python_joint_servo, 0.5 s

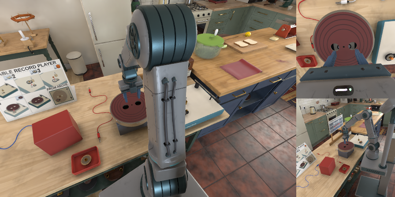R joints 23 13 10 119 -3 48 -1, 458 -98 205, 0 0 -100, -16 -99 0, 60. Torso joints 563. Base. Camera -10 106 735, 57 -37 -73, -55 -84 0
arm.servo_j([0.400, 0.235, 0.182, 2.075, -0.061, 0.832, -0.019])
arm.gripper.move(0.060)
torso.move(0.563)
base.move(0.000, 0.000, 0.000)

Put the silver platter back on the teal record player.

arm.servo_j([0.385, 0.252, 0.187, 2.074, -0.063, 0.815, 0.001])
